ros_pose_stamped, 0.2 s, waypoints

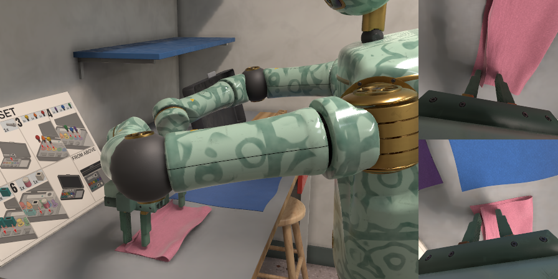R 545 -87 24, 0 0 -100, -100 0 0, 31. L 545 111 22, 0 1 -100, -100 1 0, 31. Base. Camera 135 863 469, 30 -91 -27, -95 -31 -1
right_pose: {position: {x: 0.5449, y: -0.0873, z: 0.0237}, orientation: {x: 0.708, y: -0.706, z: 0.001, w: 0.001}}
right_gripper: {position: 0.0311}
left_pose: {position: {x: 0.5451, y: 0.1111, z: 0.0222}, orientation: {x: -0.705, y: 0.709, z: 0.003, w: 0.003}}
left_gripper: {position: 0.0305}
base: {forward: 0.0000, left: 0.0000, turn_left: 0.000}

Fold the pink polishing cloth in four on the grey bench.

right_pose: {position: {x: 0.5545, y: -0.0872, z: 0.0260}, orientation: {x: 0.707, y: -0.707, z: 0.001, w: 0.001}}
right_gripper: {position: 0.0462}
left_pose: {position: {x: 0.5547, y: 0.1112, z: 0.0256}, orientation: {x: -0.705, y: 0.709, z: 0.002, w: 0.003}}
left_gripper: {position: 0.0466}
base: {forward: 0.0001, left: 0.0001, turn_left: 0.000}
